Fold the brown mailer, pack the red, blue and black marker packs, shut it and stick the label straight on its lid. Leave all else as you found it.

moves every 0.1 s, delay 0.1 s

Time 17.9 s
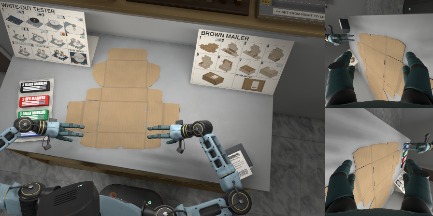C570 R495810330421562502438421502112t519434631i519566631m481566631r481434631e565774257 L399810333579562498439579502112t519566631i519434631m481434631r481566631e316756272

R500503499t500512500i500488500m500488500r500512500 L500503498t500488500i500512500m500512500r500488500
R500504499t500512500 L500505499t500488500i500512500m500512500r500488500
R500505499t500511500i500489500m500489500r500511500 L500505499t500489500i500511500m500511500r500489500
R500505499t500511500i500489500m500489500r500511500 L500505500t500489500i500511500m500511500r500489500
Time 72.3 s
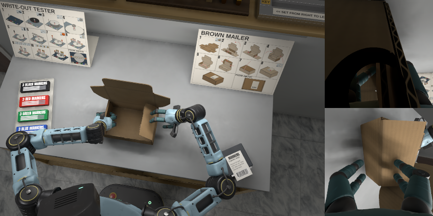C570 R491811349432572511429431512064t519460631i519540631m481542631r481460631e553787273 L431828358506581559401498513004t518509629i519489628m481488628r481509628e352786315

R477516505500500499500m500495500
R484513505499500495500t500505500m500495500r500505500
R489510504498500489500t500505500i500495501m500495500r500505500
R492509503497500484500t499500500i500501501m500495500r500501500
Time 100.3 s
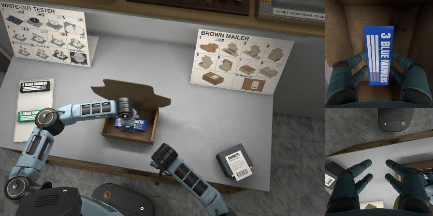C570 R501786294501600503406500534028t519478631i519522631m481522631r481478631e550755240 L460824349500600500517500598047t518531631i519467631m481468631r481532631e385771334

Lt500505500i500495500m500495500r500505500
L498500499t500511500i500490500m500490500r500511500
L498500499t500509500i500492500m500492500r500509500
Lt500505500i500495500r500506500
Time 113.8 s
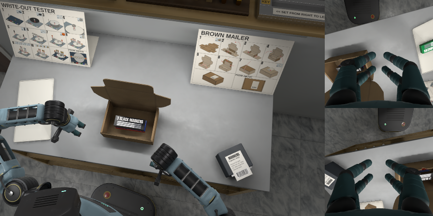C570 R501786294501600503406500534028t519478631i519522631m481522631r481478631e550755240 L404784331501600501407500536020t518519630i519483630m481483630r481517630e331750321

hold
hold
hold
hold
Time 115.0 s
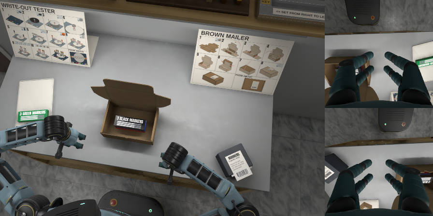C570 R511786295500600503402499518028t519478631i519522631m481522631r481478631e568755252 L409784316499600500402499518023t518520631i519481631m481481631r481519631e337750294

hold
hold
hold
hold
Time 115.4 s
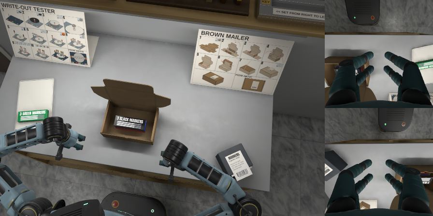C570 R509786297501600503401500517028t519478631i519522631m481522631r481478631e568755252 L406785316500600500401500517023t518520631i519481631m481481631r481519631e337750294

hold
hold
hold
hold
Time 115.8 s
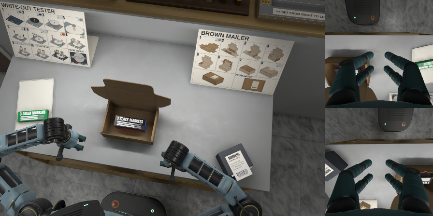C570 R510786297500600503401500517028t519478631i519522631m481522631r481478631e568755252 L408784316500600500402500517023t518520631i519481631m481481631r481519631e337750294

hold
hold
R503500520501486501500t500503500i500497500m500498500r500502500 L501500519501514499500
R504499541502471502500t500504499i500495499m500495499r500505499 L501500540501529497500
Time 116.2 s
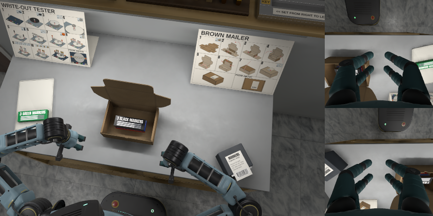C570 R510786297500600503401500516028t519478631i519522631m481522631r481478631e568755252 L407784316500600500402500518023t518520631i519481631m481481631r481519631e338750294

R506500558502459502500t500502499i500498500m500498500r500502500 L501501558502541496500
R507500566503454502500t500505498i500493498m500494498r500507498 L501501566502546496500
R508500568504452502500t499500500i500501500m500500501r500500501 L501501568503548496500
R508499567504452502500m500501501 L501500567504549496500
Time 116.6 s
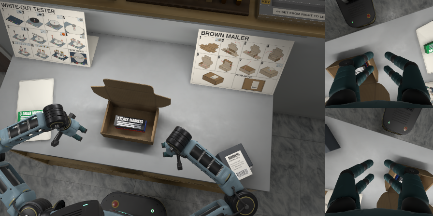C570 R512786314496600503403497476019t519482630i519517630m481518630r481483630e563756262 L408785333504600500417504555023t518520631i519481631m481481631r481519631e342752299

R508499567505452502500t500498501i500503501 L501500567504549495500
R508499568505452503500 L501501567504549495500
R508500568505451503500r500499500 L501501568504549495500
R508500568505451503500 L502501568504549496500
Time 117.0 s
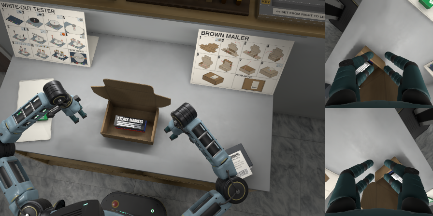C570 R514785335490599503428495431023t519481631i519520631m481519631r481481631e555757273 L409785354509600498456506590023t518520631i519481631m481481631r481519631e352753306

R508500569505451502500 L502501569504549496500
R507499565505454502500 L502501564504546496500
R505499547504466501500 L501501546504534497500
L500500525
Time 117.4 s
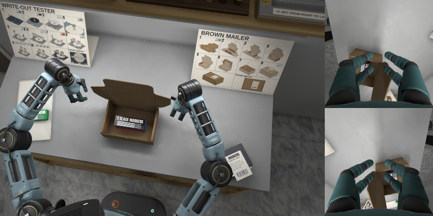C570 R517785357485599500471496404023t519481631i519520631m481519631r481480631e539753286 L410785376513599495506505600023t518520631i519481631m481481631r481519631e369751313

hold
hold
hold
hold
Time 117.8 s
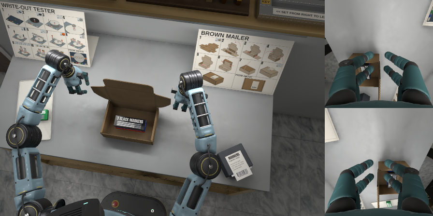C570 R517785361486599500483498402023t519481631i519520631m481519631r481480631e536752287 L409785380513599496517502598023t518520631i519481631m481481631r481519631e372750314

R484503503 L516502497
R469504505 L530503495
R459505506 L540504492
R460504505t500505500i500495500m500495500r500506500 L540503492t500496500i500504500m500505500r500496500
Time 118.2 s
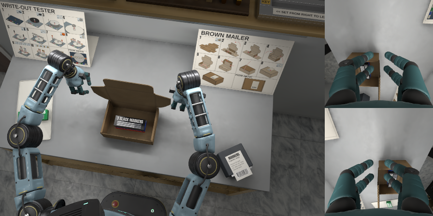C570 R512786362486599501483498402023t519481631i519520631m481519631r481480631e532752289 L415786379513599496517502598023t518520631i519481631m481481631r481519631e375750315

R468502504 L532502492500501499500
R477501502501500500500t500505500i500495500m500495500 L523501494t500496500i500504500r500495500
Rt500505500i500495500m500495500r500506500 L513500496t500496500i500504500m500505500r500495500
Rt500505500i500495500m500495500r500506500 Lt500496500i500504500m500505500r500495500
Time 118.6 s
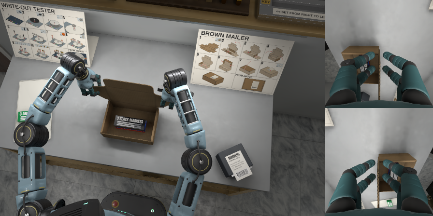C570 R502787364486599501483498402013t519486631i519515631m481515631r481486631e528752291 L424787378513599496518502598015t518516631i519485631m481485631r481515631e379751315

Rt500505500i500495500m500495500r500506500 Lt500496500i500504500r500495500
Rt500505500i500495500m500495500r500506500 Lt500496500i500504500m500505500r500495500
Rt500505500i500495500m500495500r500506500 Lt500496500i500504500m500505500r500495500
R499499497500503500500t500505500i500495500m500495500 L499499497501497500500t500496500i500504500m500505500r500495500
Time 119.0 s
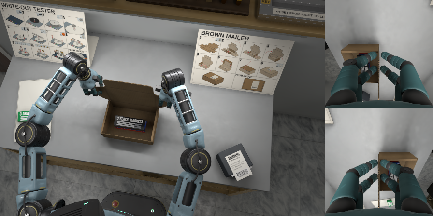C570 R501787364486599501483499402001t519492631i519510631m481509631r481492632e528752291 L426787378514599496518502598005t518511631i519489631m481490631r481510631e380751316

R497500491501517499500t500504498i500494497m500493497r500507497 L499500490501482500500t500496500i500504500m500499500r500495500
R494502483502534499500t500512493i500481489m500481489r500520488 L499501482502465500500t500496500i500505500m500499500r500501500
R490503476505550500500t500519488i500471480m500470480r500530479 L501502474504450499500t500497499i500505498m500507497r500494497e457504490
R486503472507559501500t500521487i500469479m500467477r500531478 L504503469506441498500t500489494i500517491m500522489r500482490
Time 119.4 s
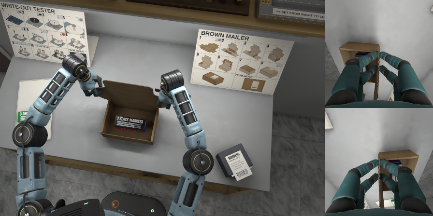C570 R500787362488599505463500407000t519493631i519507630m481508631r481495631e535754288 L425787375514599500497500600000t518508632i519492631m481490632r481508631e372752314

R482503473507563502500i500471480 L508503468506437496500t500481488i500527482m500532480r500471481
R479503477505564503500 L512503471504436495500t500478487i500529480m500534477r500469479
R476502483503565504500 L516502476502436495500
R475502488502564505500 L519501481500436495500
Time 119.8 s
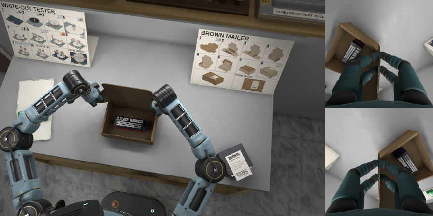C570 R496788354495598519414505450000t519494630i519507630m481507631r481495631e541756285 L427788366511598516436495577000t519507630i519494630m481493631r481506630e362752311

R475501494501563505500 L522501487499437495500m500532478
R476501497503558505500 L522501490500442494500
R480505493509543504500 L516504487506457493500
R485509486517525501500 L509509482515475493500
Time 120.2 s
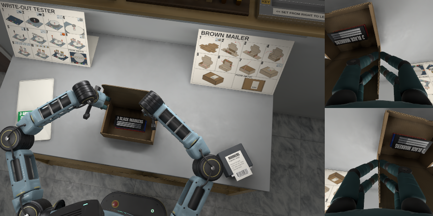C570 R489788353504598521401501514000t519494630i519507630m481507631r481495631e537755287 L433788362504598521402500522000t519507630i519494630m481493631r481506630e366751313

R490516477524506497500e525507485 L501515476524493495500
R494521472529493493500 L497520472530507497500e460509483
R496525471530484489500 L494524471532516500500
R497527472530479486500 L494526473532521503500
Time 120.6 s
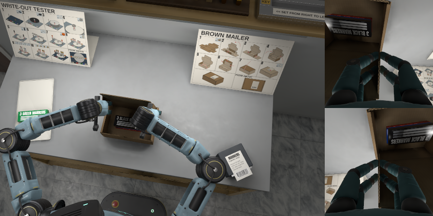C570 R486792347510589545403500523000t519494630i519507630m481506630r481494631e546758282 L433792356506589546401501512000t519507630i519494630m481494631r481506631e356753308

R497526476527478485500 L495526477530521505500
R498524480522480486500m500471479r500533477 L497523481526519507500
R497517487515486489500 L499516487518514505500m500529480r500467477
R497510492i500470480m500473481
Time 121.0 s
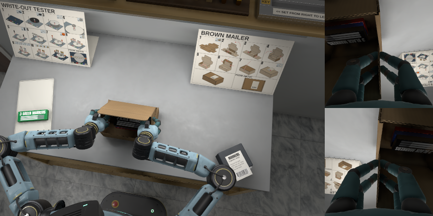C570 R486799340511570570401511505000t519495629i519508630m481504630r481491631e552762276 L431799350514571569405490530000t519505630i519493630m481496630r481509631e347758303

Rt499517490i500468479r500535476 L501504496t500482489i500531479m500526481
hold
hold
hold
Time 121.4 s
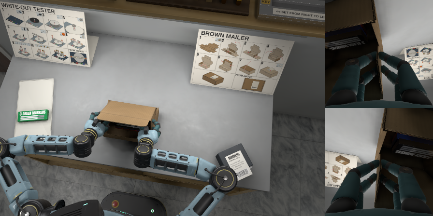C570 R486801339511567574401514502000t519496629i519509631m481503630r481490632e553763276 L431801349517567573406488533000t519505629i519492631m481497630r481510632e346759303

R498501498t500513492i500475485m500481487r500529483 L501501499500500500500t499485491i500529481m500522485r500467479
R498500498t500505498i500491496m500493496r500511496 L501501499499498498500t499489494i500524486m500517490r500472484
R498500497t500499500i500501500m500501500r500499500 L501501499499498498500t500492496i500520490m500513493r500476488
R499499497t500497500i500503500m500503500r500497500 Lt500494497i500516492m500510495r500479490
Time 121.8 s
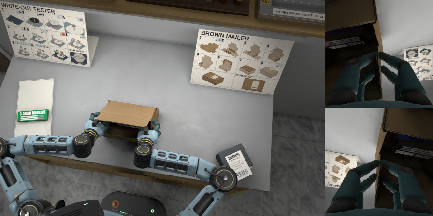C570 R486801339511567574401514502000t519494630i519510631m481504630r481489632e553763276 L431801348517567573405490530000t519505630i519492631m481496630r481510631e346759303

R500496495499499499500t500496500i500505500m500505500r500496500 L501500500t500494497i500514493m500508495r500482491
R501491493t500485500i500514500m500517501r500489499 Lt500495497i500512494m500507496r500483492
R501485487497501500500t500485501i500511500r500489498 Lt500496498i500511495m500506497r500485493
R499481482495501500500t500489501i500507500r500493499 Li500511495m500506497r500486494
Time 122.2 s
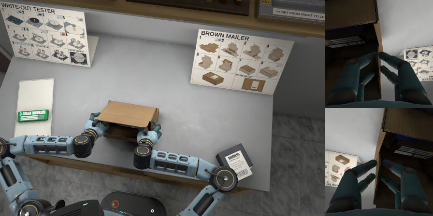C570 R485799337511567573401515501022t519482630i519520631m481516631r481479632e553762275 L431801348517567573405491530000t519506630i519491631m481495631r481509631e346760303

R498478477493501500500r500498499 Lt500497499m500505497
R500479474492501500500r500501500 Lt500498499i500510496m500505498r500487495
R514484476492501500500e510488488
R529490479492501500500 Lm500505498
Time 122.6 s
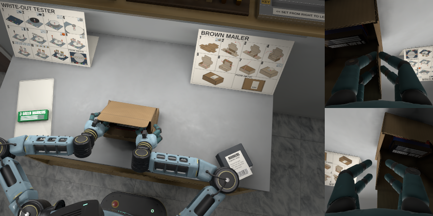C570 R486793330511573568401514501027t519478631i519522631m481521631r481478631e554758275 L431801348517567572405491530000t519506630i519491631m481494631r481509631e346759303

R545494485490502500500 Li500510496
R552494490487503502500i500501500m500501500 Lm500504498
R543480499480506515500
R528462507474510531500
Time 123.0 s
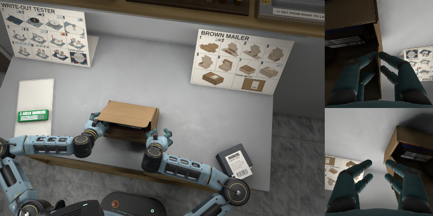C570 R500791326510581557401511502028t519478631i519522631m481522631r481478631e563757263 L432801348517567572405491530000t519506630i519491631m481494631r481509631e346759303

R513450512470514544500 Lt500498500
R505447513468516550500
R501455511467516552500
R500465509467516553500
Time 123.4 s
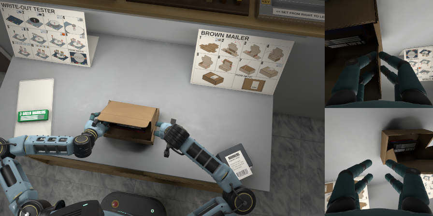C570 R502776329474592528408467521028t519478631i519523631m481522631r481478631e564755261 L432801348517567572405491530000t519506631i519491631m481494631r481509631e346759303

R498478507467516553500
R497489505467517553500
R494497504466517553500 Lm501504498
R489503503467517551500e505528489 Li501510496m501504498
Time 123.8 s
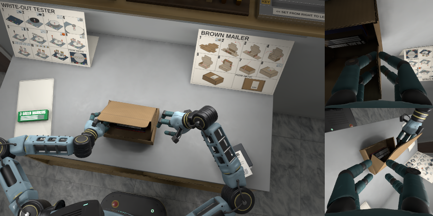C570 R500770331429570507443437553029t519478631i519523631m481522631r481478631e564761260 L432801348517567572405491530000t519506631i519491631m481494631r481509631e346759303

R476508503471514544500 Li501510496m501504498
R466512503478511534500 Li501510496
R468511501486507522500 Li501510496r501487495
Li501510496r501487495
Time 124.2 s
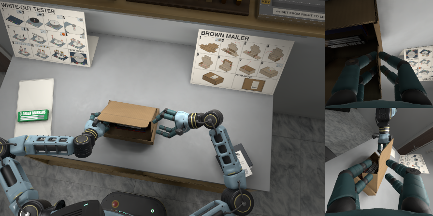C570 R492772332407537504479437575029t519478631i519523631m481522631r481478631e565769258 L432801348517567572405491530000t519506631i519491631m481494631r481509631e346759303

Li501510496r501487495
Li501510496m501504498r501488495
Lm501504498
Li501510495m501504498
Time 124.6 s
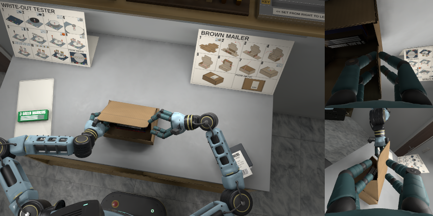C570 R490773332406533505482438577029t519478631i519523631m481522631r481478631e565770258 L432801348517567572405491530000t519506631i519491631m481494631r481509631e346759303

Lt499499499i501510495m501504498
Li501510495m501504498
R499500499 Li501510496r501487495
R498500500 Li501510496r501487495
Li501510496
Li501510496
Li501510496
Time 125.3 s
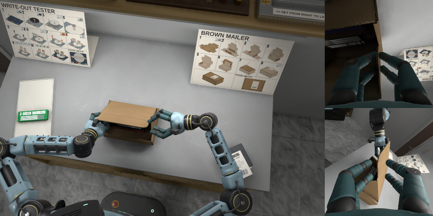C570 R489773332406533505482438577029t519478631i519523631m481522631r481478631e564770258 L432801348517567572405491530000t518506630i519490631m481494631r481509632e346759303

Li501510496
Li501510496
hold
R493502498
R481507497500501500500
R475509496501501500500t500505500i500495500m500496500r500505500
R476508497
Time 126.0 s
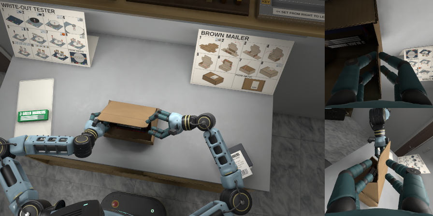C570 R485774332406533505483438577027t519479631i519522631m481522631r481479631e564771259 L432801348517567572405491530000t518506630i519490631m481494631r481509632e346759303

R484505498t500505500i500495500m500496500r500505500
R491503499t500505500i500495500m500496500r500505500
Rt500505500i500495500m500496500r500505500 Li500511495
Rt500505500i500495500m500496500r500505500
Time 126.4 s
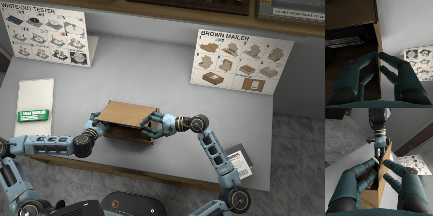C570 R481776332406533506483438576014t519486631i519516631m481517631r481485631e564772259 L432801348517567572405491530000t518506630i519490631m481494631r481509632e346759303

Rt500505500i500495500m500496500r500505500
Rt500505500i500498500m500496500r500505500
Rt500505500i500501500m500496500r500505500
Rt500505500m500496500r500505500
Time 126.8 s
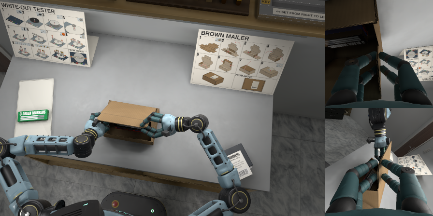C570 R481776332406533506483438576005t519492631i519513631m481512631r481490631e564772259 L432801348517567572405491530000t518506630i519491631m481494631r481509632e346759303

Rt500504500m500496500r500505500
Rt500501500i500499500m500499500r500502500
Rt500503498i500492497m500494497r500506497
Rt500509495i500484493m500485493r500514492
Rt500513492i500478489m500478488r500521487
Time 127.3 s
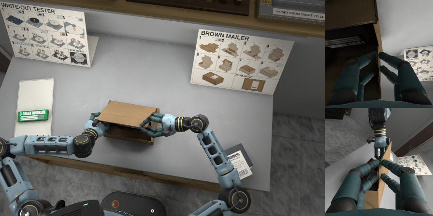C570 R481776332406533506483438576000t519496630i519512630m481510630r481494631e564772260 L432801348517567572405491530000t518506630i519491631m481494631r481509632e346759303

Rt500512493r500520488 Li500506498m500502499r500494497
Ri500481491m500480490 L500500499t500501500i500501500m500501500r500501500
Rt500511494m500481490 L500499499t500502500i500498500m500498500r500502500
L500499498t500504500i500496500m500496500r500504500
L500496498500502502500t500510501i500489500m500487500r500510500
L501493497500505504500t500513501i500486500m500486500r500512500
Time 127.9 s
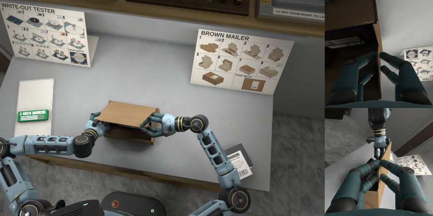C570 R481776332406533506483438576000t519496630i519511630m481509630r481495630e564772259 L432801348517567572405490531009t518511630i519486631m481489631r481514632e346759303

L500488493499506505500i500492500r500509500
L498483486498505505500t501506500
L496479480496502504500r500501499
L494478475494500504500
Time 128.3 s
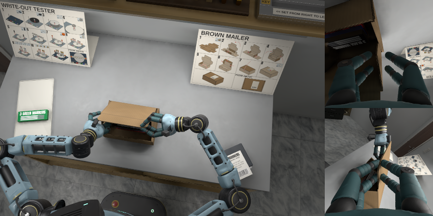C570 R481776332406533506483438576000t519496630i519511630m481509630r481495630e564772259 L431796345517569570408486536028t519521631i519478631m481479631r481522632e346757302

L486481478493499503500e492486492
L473487486492499503500
R499504495510500498500 L459492497491499503500
R498510489529500494500 L449496506489498504500
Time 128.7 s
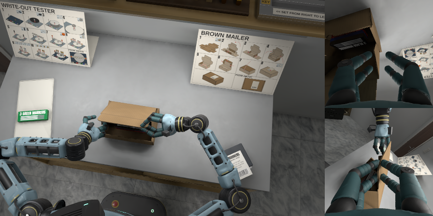C570 R481776332406533506483437575000t519496630i519511630m481509630r481495630e564772259 L425792340514575565408486537028t519522631i519478631m481478631r481522631e341754298

R497518485548500490500 L455489508489509506500t500512500i500489500m500488500r500512500
R496525483562500487500 L472474503490528509500t500518500i500482500m500482500r500518500
R497530485569500485500 L494462497492547510500
R498533488573499482500 L512459493493558510500
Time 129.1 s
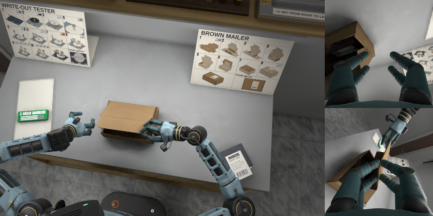C570 R480783328410534526475408530000t519497629i519511630m481507629r481493631e568774247 L414786341520583552419484557056t519537631i519464632m481464631r481535631e332754288

R499535493573500480500t500510495i500480490m500485492r500522487 L529466493494562509500e511489513
R500534498571501479500 L546477495495561508500e528487531
R501528501558502482500 L564487497495559507500e545485545
R502518501538502488500 L581493498495558507500e564487555
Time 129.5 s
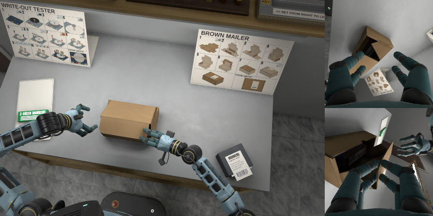C570 R480793327415522548457418462000t519497629i519511630m481507629r481493631e570778237 L426778339537589526472484595063t519540631i519460631m481461631r481539631e339750295

R502509500519502493500 L588502496496549506500
L589514492497535504500
L572519490499520502500
L545516492
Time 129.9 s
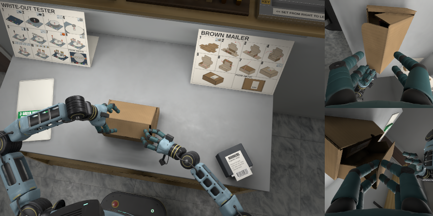C570 R480795328417519553452428450000t519496630i519511630m481507629r481493631e569780235 L453780338539592504517488598063t519540631i519460631m481461631r481539631e361747310

L521509495
hold
hold
hold
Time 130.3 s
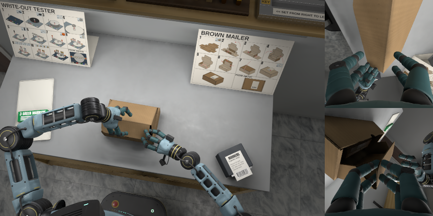C570 R481795327417519553452428450000t519496630i519511630m481507629r481493631e569780235 L458782336539592504520488597063t519540631i519460631m481461631r481539631e365748312

hold
Rt500509496i500483492m500488494r500521488 L506513502502501500500
Rt500508496i500485493m500490495r500519489 L512524505504501499500
Rt499507497i500486494m500492496r500518490 L514528506
Rt500505498i500490496m500494497r500513493 L510523505502500500500
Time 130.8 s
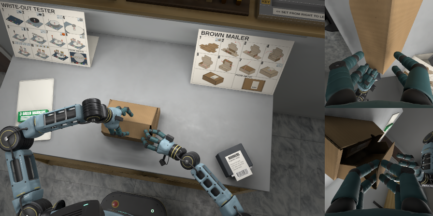C570 R481795327417519553452428451000t519496630i519511630m481507629r481493631e569780235 L461786337540592506520485597063t519540631i519460631m481461631r481539631e367750313

R500499498t500502499i500496499m500498499r500505498 L505513503
Rt500499500i500501500m500501500r500499500 L502506501500500500500
R501498497t500497500i500503500m500503500r500497500 Li500501500
Rt500496499i500506500m500505500r500496499 Li500502500
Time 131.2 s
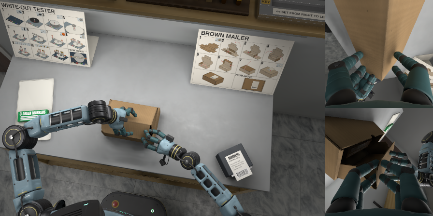C570 R481795327418519553451428450002t519494631i519512630m481508629r481490632e569780235 L462790339539592506520485597065t519540631i519458631m481461631r481539631e368751313

R502498497t500484500i500514501m500514501r500486499
R505498496t500482500i500510501r500485499 Li500503500
R514497493t500487500i500505501m500509501r500489499
R523497491t500496500r500497500 Li500504500
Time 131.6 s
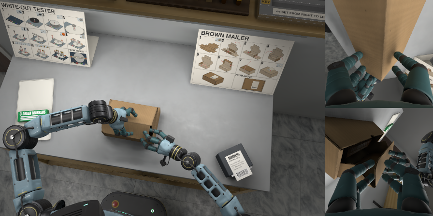C570 R482795326418519553451428450028t519478631i519522631m481520630r481477631e570778233 L463791339539592506520485597065t519540631i519458631m481461631r481539631e369751313

R532494491t500501500
R538494497499500499500r500502500 Li500504500
R542501517492500496500m500501500 Li500504501
R544512542482501493500t500501500
